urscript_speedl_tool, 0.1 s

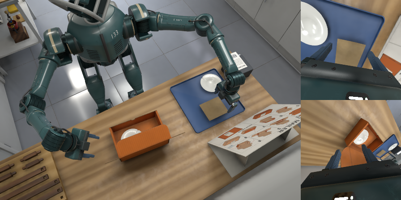R -261 923 263, 40 91 15, 23 -26 94, 65. L 341 1058 532, -1 100 0, 43 0 -90, 110. Base. Camera 1121, -3 89 46, 100 3 0

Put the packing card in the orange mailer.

speedl(in_tool([0.000, 0.000, 0.000, 0.00, 0.00, 0.00]), a=5) # right
rq_move(105) # right
speedl(in_tool([0.001, 0.002, 0.077, 0.00, 0.00, 0.00]), a=5) # left
rq_move(0) # left
set_base([0.000, 0.000, 0.00])
